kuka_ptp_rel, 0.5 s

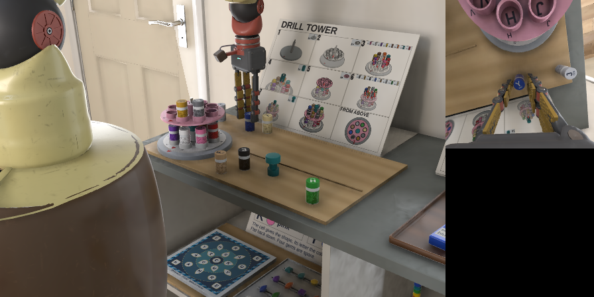R joints -16 43 29 64 0 44 30, 706 188 59, -1 0 -100, 24 97 0, 35. Torso joints 305. Base. Camera -297 -745 550, 64 66 -40, 71 -71 -5

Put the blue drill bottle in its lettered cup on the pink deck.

GRIP(16.8)
